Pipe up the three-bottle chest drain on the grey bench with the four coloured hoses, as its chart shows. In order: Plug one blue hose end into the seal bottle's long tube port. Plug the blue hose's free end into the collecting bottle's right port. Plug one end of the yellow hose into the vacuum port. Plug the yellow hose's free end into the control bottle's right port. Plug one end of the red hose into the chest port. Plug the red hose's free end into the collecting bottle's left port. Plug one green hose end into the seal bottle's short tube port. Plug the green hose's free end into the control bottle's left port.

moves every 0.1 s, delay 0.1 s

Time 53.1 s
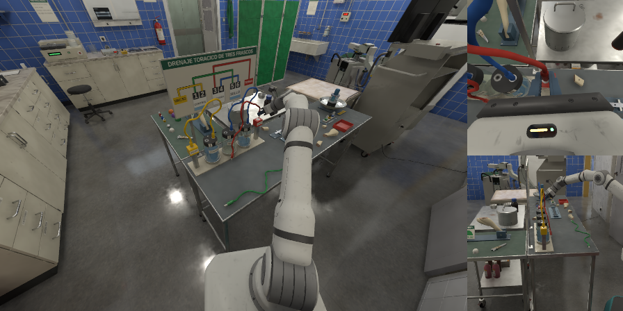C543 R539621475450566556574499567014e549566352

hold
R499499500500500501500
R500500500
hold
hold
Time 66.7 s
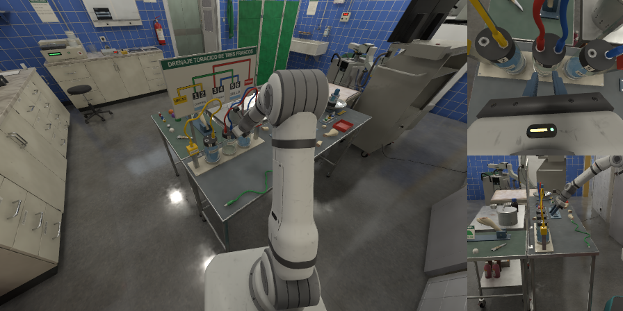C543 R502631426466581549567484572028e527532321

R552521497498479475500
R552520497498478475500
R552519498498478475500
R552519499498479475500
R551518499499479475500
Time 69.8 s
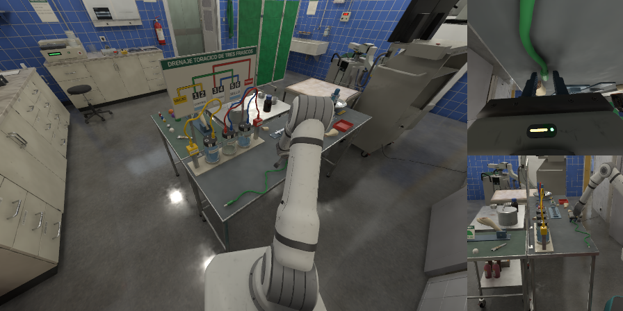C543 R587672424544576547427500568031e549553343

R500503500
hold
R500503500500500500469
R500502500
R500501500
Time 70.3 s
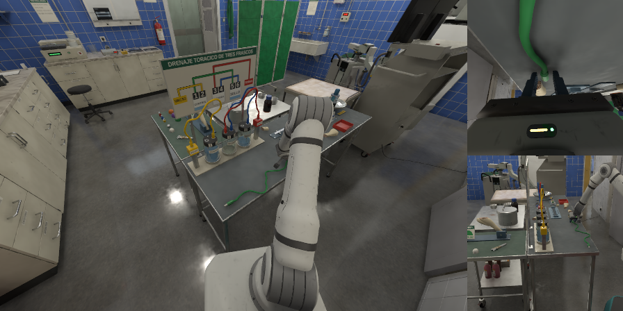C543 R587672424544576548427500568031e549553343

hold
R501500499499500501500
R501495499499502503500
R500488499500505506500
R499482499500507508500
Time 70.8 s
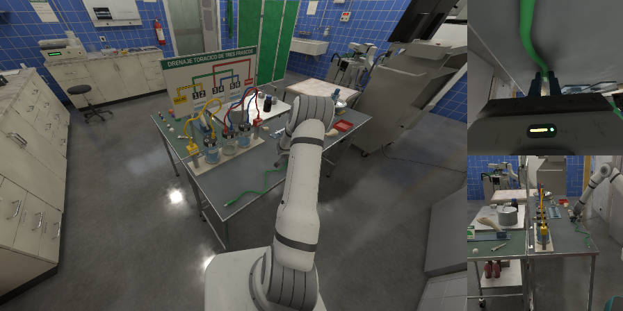C543 R587671423543578546428498570014e549552342

R499479499500507510500
R498477500500508511500
R497476499500509512500
R494476500500509513500
R492476502500510514500
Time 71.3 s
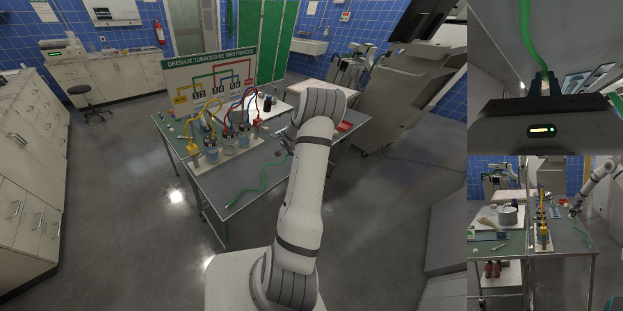C543 R586659423533585541441485579014e549545336

R481475505500513518500
R468473509500516522500
R457474513500518525500
R452475515500519526500
R450476517501519527500
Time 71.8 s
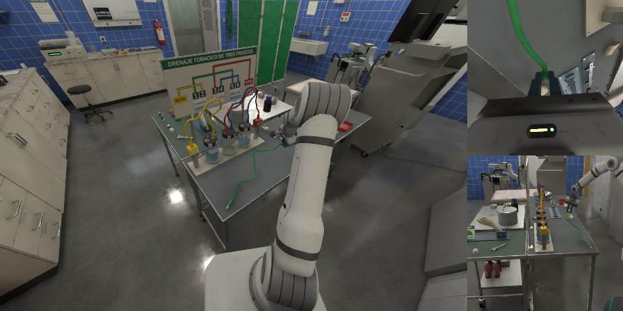C543 R571645428510593535475468591014e547541331

R449476517501519527500
R450475517500519527500
R450475518500519526500
R450475518500519526500
R450475518500519527500
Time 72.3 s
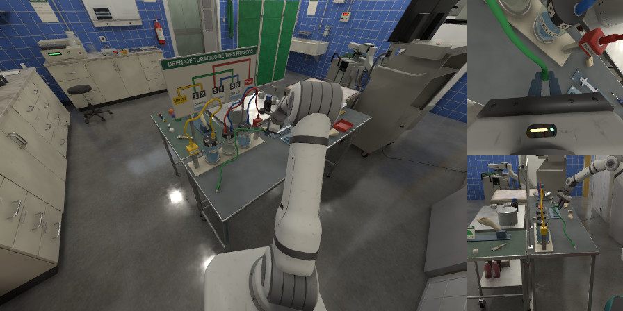C543 R543631437477589539524467591014e543540332

R452476520500520527500
R454479522500520526500
R458486525500518525500
R464493527500516523500
R474499523500513518500
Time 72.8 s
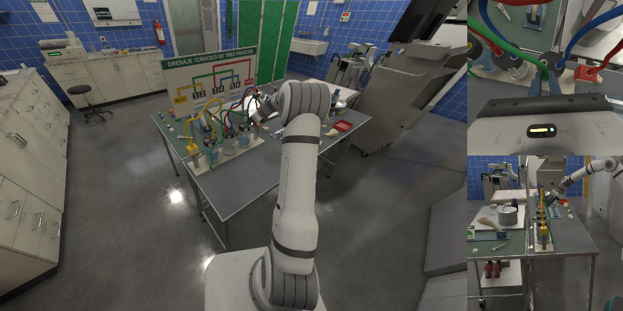C543 R519621449453572551565488575014e538541334

R484502517500509512500
R491501509500505507500
R496501504500503503500
R499500502500502502500
hold
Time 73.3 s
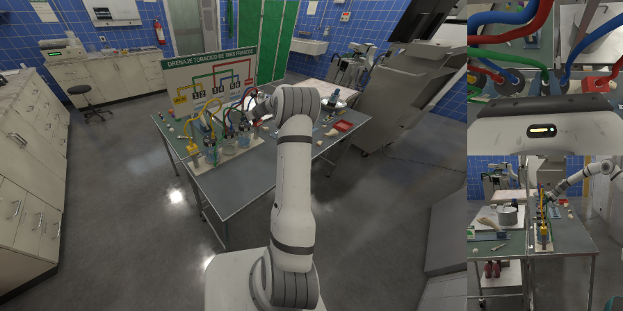C543 R512621456449564557574499567014e536545338

R500500500
hold
hold
hold
hold
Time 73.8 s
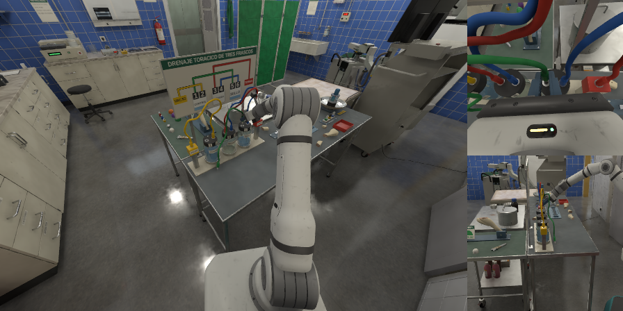C543 R512621456449564557575500567014e536545338

hold
hold
R500505500
R500510500
R500511500
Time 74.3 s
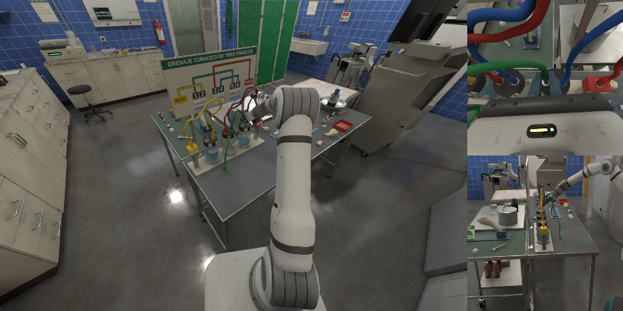C543 R512622456449564557575500567014e536546339

R500510499
R499510499499500500500
R499510500
R499509501
hold
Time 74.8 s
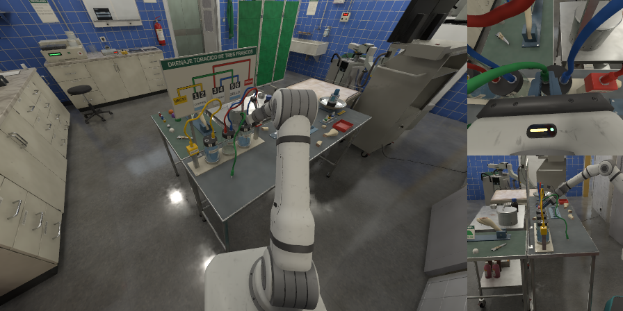C543 R511626456449564558575500567014e536547341

hold
hold
hold
R499511501498500499500
R499519501498500498500
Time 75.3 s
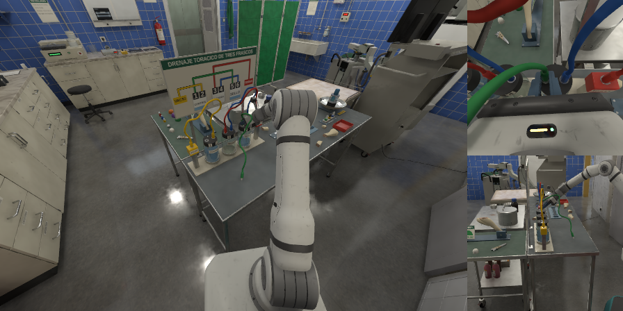C543 R512627456449564557575500567014e536548341

R499525502497500498500
R498530502496500497500
R498530503
hold
R499518501496500498500
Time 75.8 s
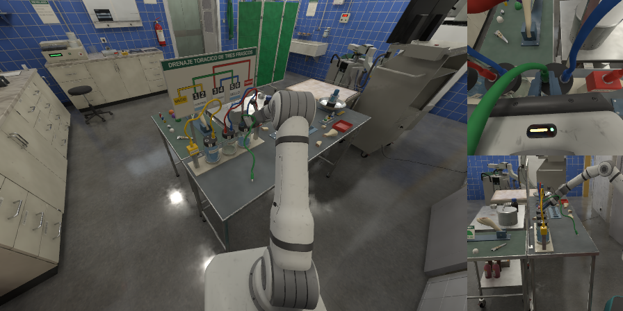C543 R511629458449564558575499567014e536549343

R500509501498500499500
R500503500498500500500
R501498500499500500500
R501497500
hold
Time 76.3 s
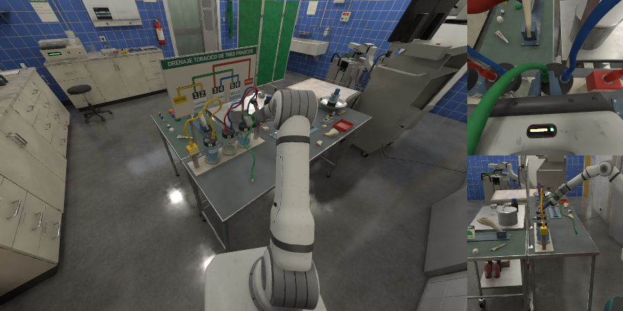C543 R512629456449564558575500567014e536548340

hold
R501497500500500500514
R501498500
hold
R501501498
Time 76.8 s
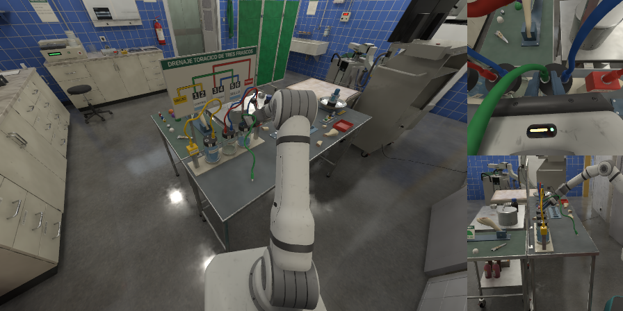C543 R512628456449564558575500567027e536548341

R507499493500499499500
R516495488502498498500
R528494489505494495500
R536495495508490491500
R539497504510487489500
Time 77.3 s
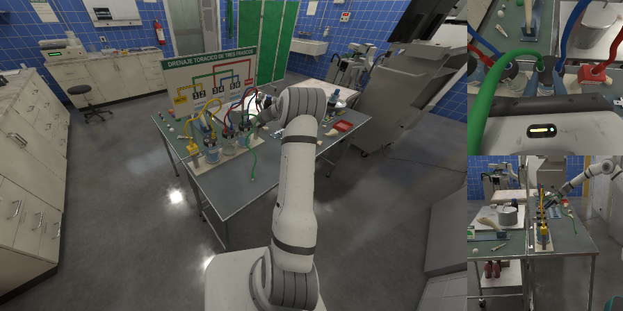C543 R521627452449564558570492571028e539545338

R537498509510486488500
R529499510509489490500
R520499507507492493500
R511498502
R504498500501498499500
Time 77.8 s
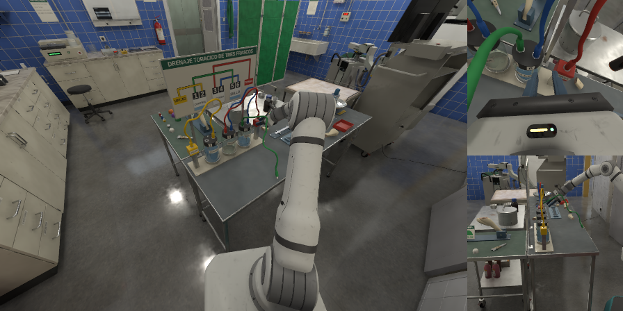C543 R536626456449564557551469580028e547549340

hold
hold
hold
R500499498500500501500
hold
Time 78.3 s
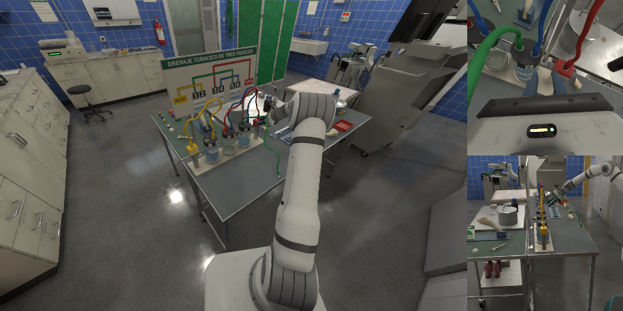C544 R537626456449564557550468580028e548550340

hold
hold
hold
hold
hold
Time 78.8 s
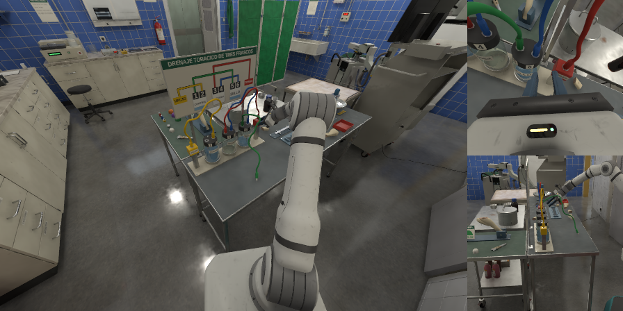C543 R537626456449564557551469580028e548550340

R500500500
hold
hold
hold
hold
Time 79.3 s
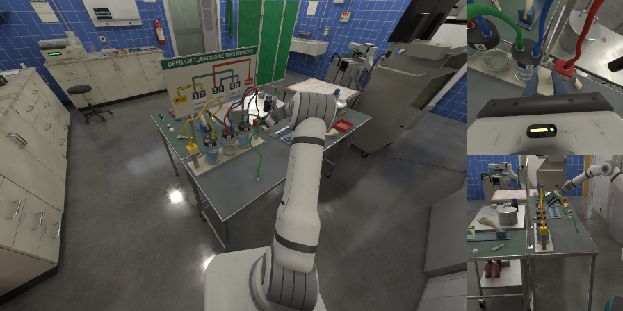C543 R537626456449564557551469580028e548550340

hold
hold
hold
hold
hold
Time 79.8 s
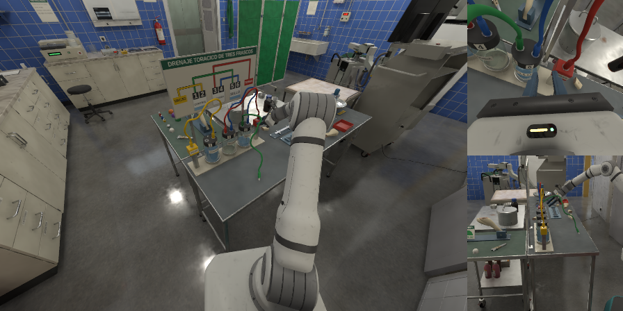C543 R537626456449564557551469580028e548550340

hold
hold
hold
hold
hold
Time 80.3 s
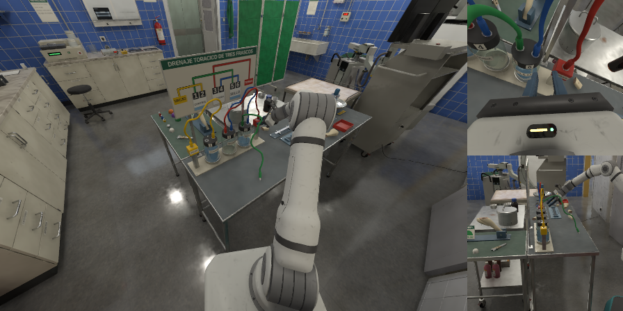C543 R537626456449564557551469580028e548550340

hold
hold
hold
hold
hold
R506500492499501499503
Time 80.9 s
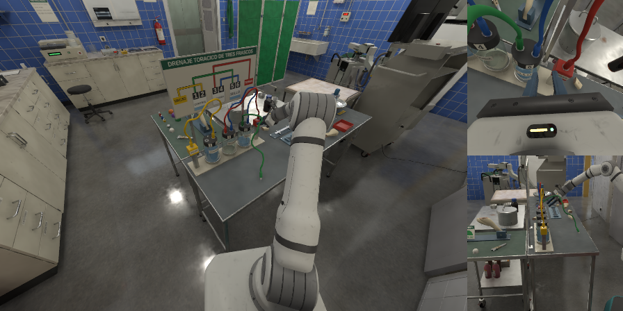C543 R537626456449564557551469580028e548550340

R513502482498503498500
R519504473497504496500
R522508466495505495500
R525514460494506494500
R528517455494507494500
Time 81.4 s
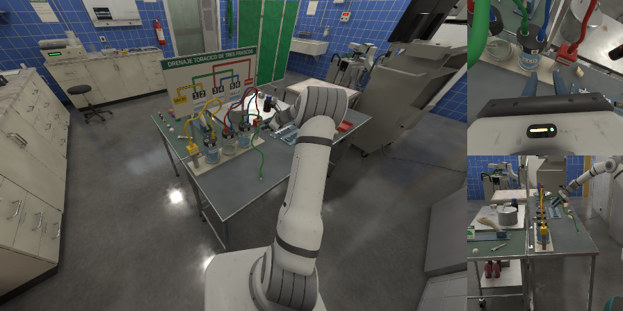C543 R544628445455569557554470579031e549543334

R528519453494508493500
R527520454494508493500
R524519458494506494500
R521517464495505495500
R515513474496504496500
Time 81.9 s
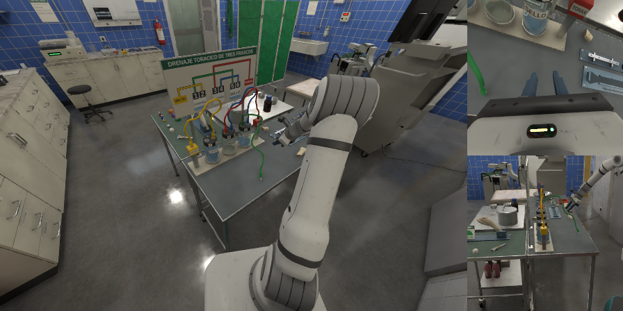C543 R559638421472579554561471574031e551534321

R509508483497503497500
R505505490
R503503495499501499500
R502501498
hold
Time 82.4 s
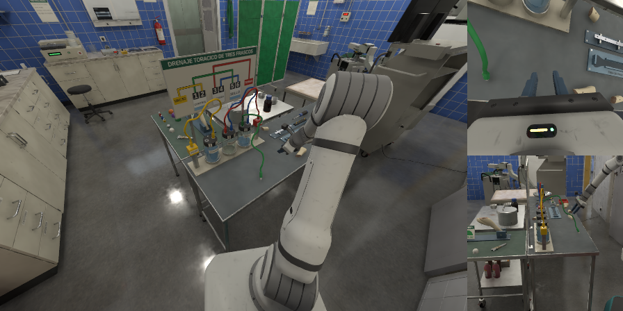C543 R564642412478582552563471572031e551532318

hold
R500501490497501502500
R500504480494503505500
R497506470491505508500
R492509463487507510500
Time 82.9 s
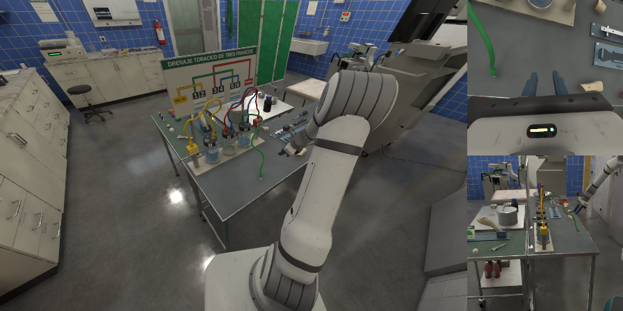C543 R564644406476584548567479571031e552531317

R481512460484509512500
R471514462483509513500
R466514469484508512500
R467512477486507510500
R474509485490505507500
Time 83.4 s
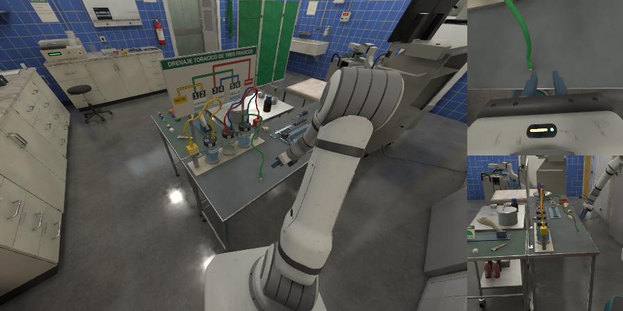C543 R551651387463589528578514561031e550529314

R483505492494503504500
R490503495496501503500
R495501497498501502500
R498500499
hold
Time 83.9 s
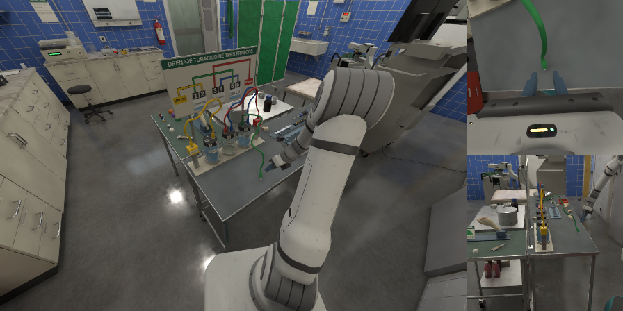C543 R544653383458588522580524555031e548530315

hold
hold
R496507502500500500503
R491516504499500500500
R486524507
R484528508499501500500
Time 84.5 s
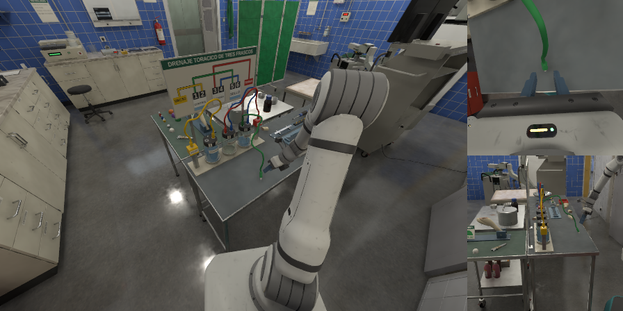C543 R542656384458588521580525555034e548531318

R487525506
R491518504
R495510502
R497504501
R499501500
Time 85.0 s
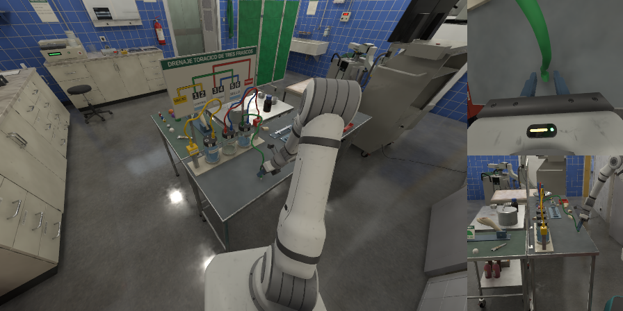C543 R536667387458589521580525554034e547538327

R500501500
hold
hold
hold
R500499500500500500466
hold
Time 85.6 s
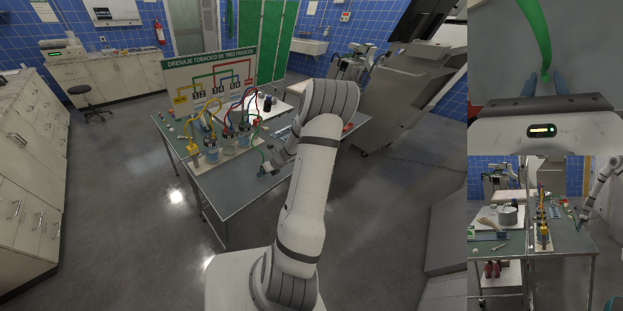C543 R536668388458588521580525554034e547538328

hold
hold
hold
hold
R500494500501500500500
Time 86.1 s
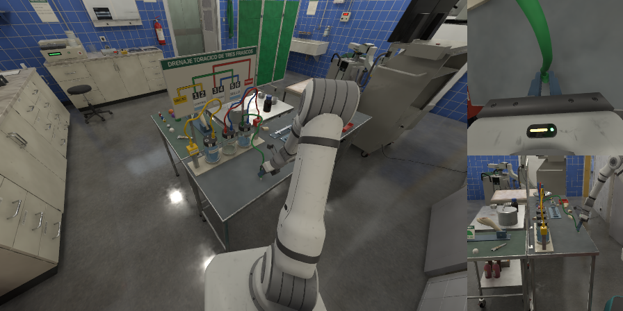C543 R536668388458588521580525554014e547538328

R500482500503499500500
R497468502506498501500
R493457504509497502500
R483452509510496502500
R469454515510495502500
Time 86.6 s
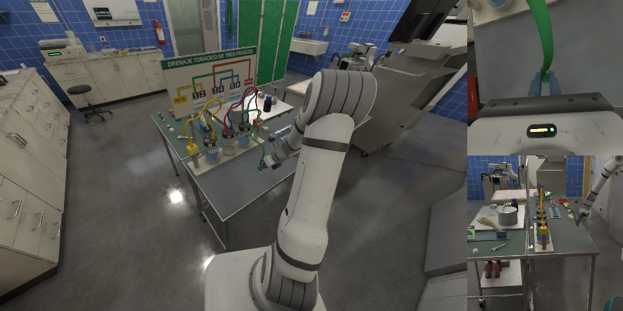C543 R533653389456585528578520559014e545531319

R457461520509496502500
R450469523508497502500
R447473524508497502500
R446475524508497502500
R446475524508497502500
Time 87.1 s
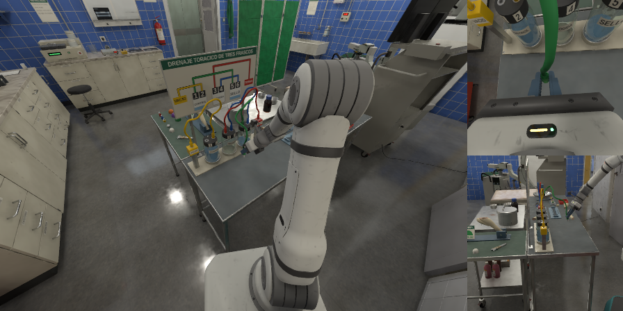C543 R508634400451579538573512567014e534525310

R446475524507498502500
R445477524507498502500
R444479524508497502500
R446484523508497501500
R449491521507498501500
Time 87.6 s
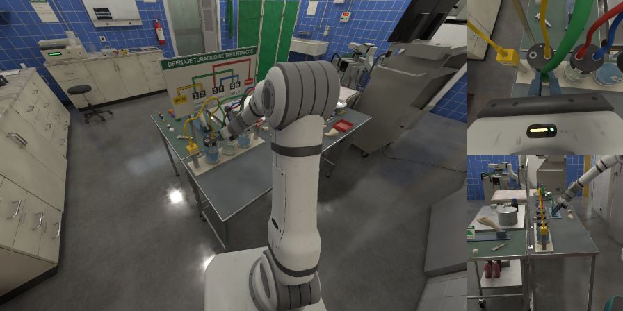C543 R478622413447571546569505572014e524526311

R458497517505498501500
R471501512504498501500
R483501507503499501500
R492500503
R496500501
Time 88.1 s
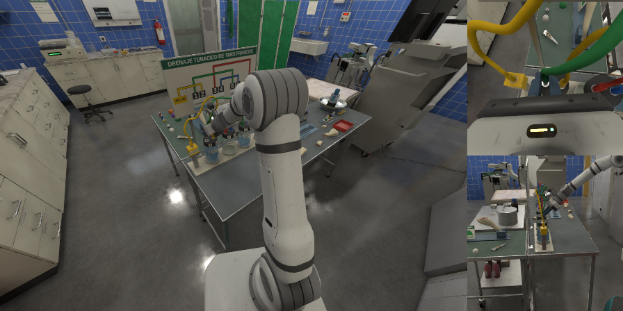C543 R461621420445567550567501574014e516530317

hold
hold
R500500500
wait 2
R500506500
R500512500
R500513500
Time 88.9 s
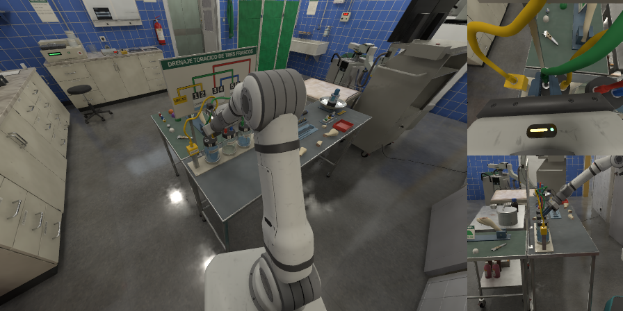C543 R460622420445567550567500574014e515531318

R501509499
R503505497
R505506495
R503510497
R500513500
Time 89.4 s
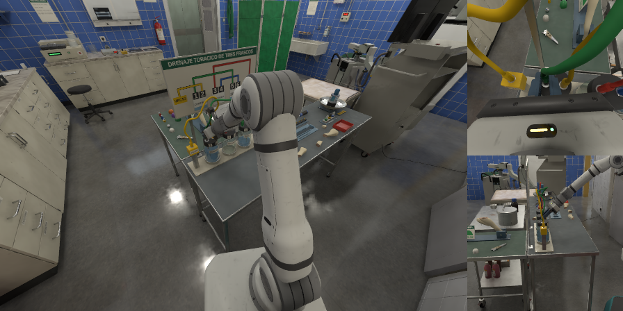C543 R460625420444566551567500574014e515532319

R498509502499499498500
hold
hold
R498512502499500499500
R498520501
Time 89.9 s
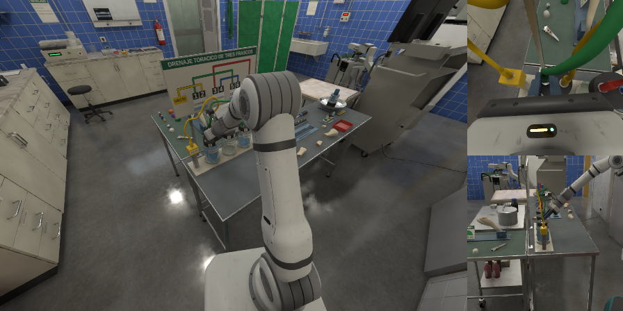C543 R460627420445567549567500575014e515533321

R498526502498500498500
R497530502497500497500
R497528502
R498527502
R498519501
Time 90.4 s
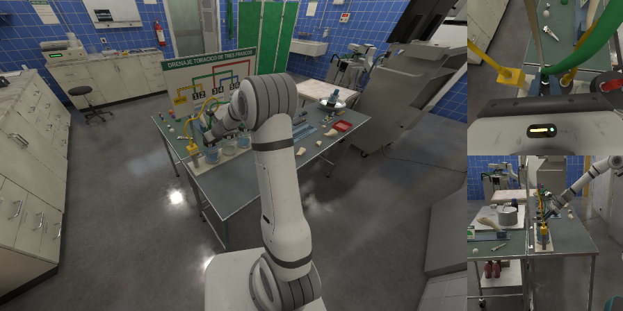C543 R460629421444566550567499575014e513534323

R499510501498500499500
R500504500
R500499500499500500500
R500498500
hold
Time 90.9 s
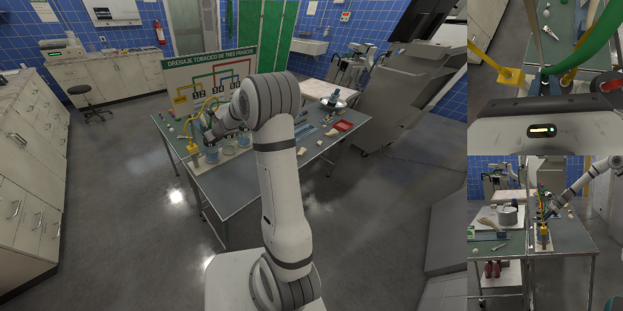C543 R461628419444566550567500575014e515533320

hold
R500499500500500500514
hold
R500500500
R502501498
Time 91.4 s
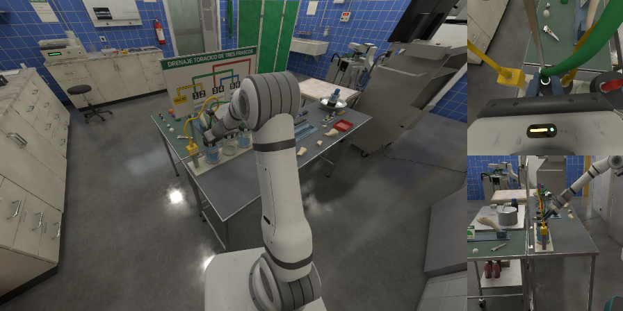C543 R460628420444566550567500574025e515533320

R508500492
R516498485
R525495477
R532492471
R535489468
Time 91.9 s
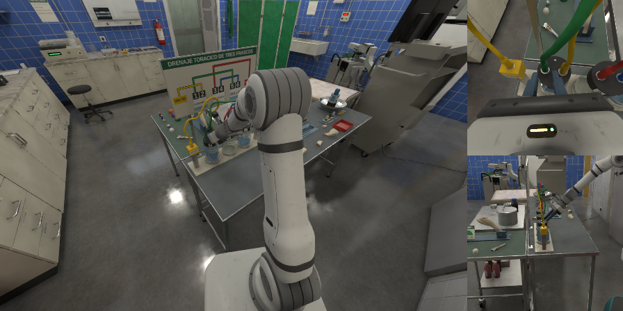C543 R465628415444566550567500574028e518529316

R536486467
R534485469
R531485472
R524489478499500500500
R516492485
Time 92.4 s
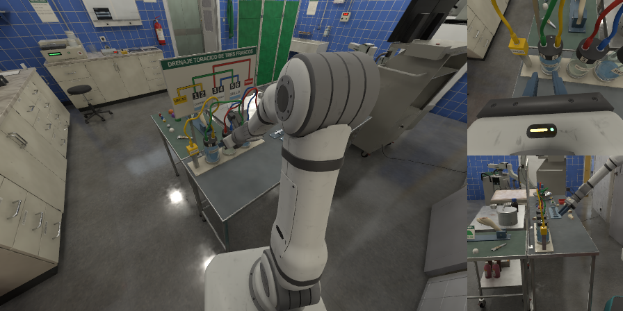C543 R486620397444566550567500574028e527521298

R508496493
hold
hold
R500501500
hold
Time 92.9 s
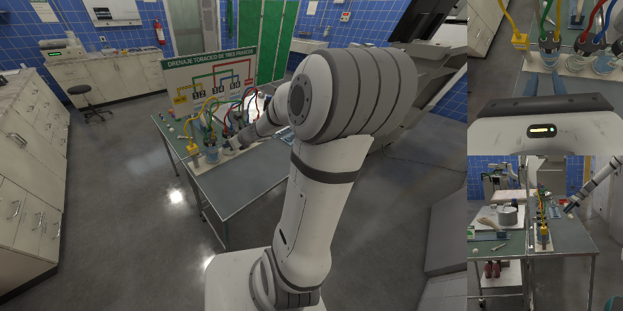C543 R490618393444567550567500574028e529519293

hold
hold
hold
hold
hold
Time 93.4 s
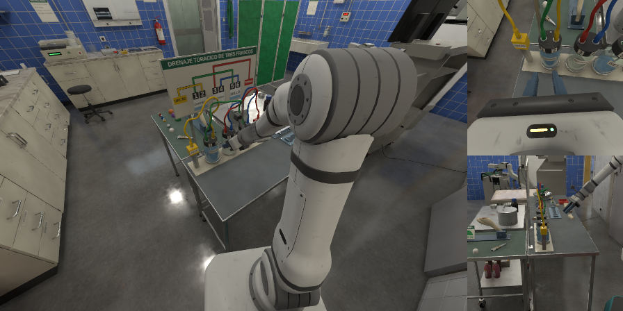C543 R490618393444567550567500574028e529519293

hold
hold
hold
hold
hold
